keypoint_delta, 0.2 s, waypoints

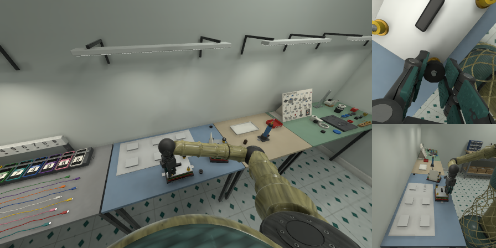R -98 719 410, -1 100 0, 59 0 -80, 27. Base. Camera 830, 0 64 77, 100 0 0

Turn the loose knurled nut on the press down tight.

R500499501494500509508500492 B500500500
